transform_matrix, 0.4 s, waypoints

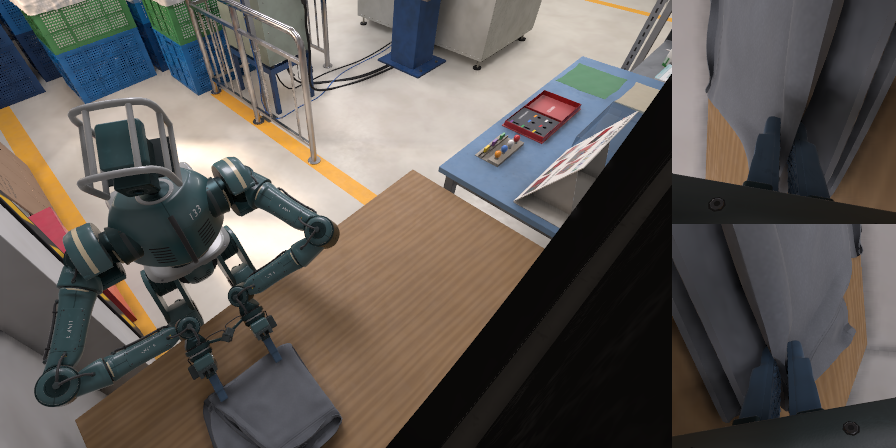R 464 -121 852, 83 -5 -55, 55 -1 84, 8. L 466 52 854, 84 -3 -54, -54 2 -84, 8. Base. Camera 942 -27 1945, -54 36 -76, 60 80 -5
right matrix: 0.047 0.549 0.835 0.464 0.999 -0.005 -0.052 -0.121 -0.024 0.836 -0.548 0.852; gripper: 0.008
left matrix: -0.036 -0.544 0.838 0.466 -0.999 0.020 -0.030 0.052 -0.001 -0.839 -0.545 0.854; gripper: 0.008
base: 0.000 0.000 0.000

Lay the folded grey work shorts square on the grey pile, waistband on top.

right matrix: 0.049 0.562 0.826 0.458 0.998 -0.004 -0.056 -0.123 -0.028 0.827 -0.562 0.850; gripper: 0.004
left matrix: -0.036 -0.544 0.839 0.461 -0.999 0.021 -0.030 0.051 -0.001 -0.839 -0.544 0.852; gripper: 0.005
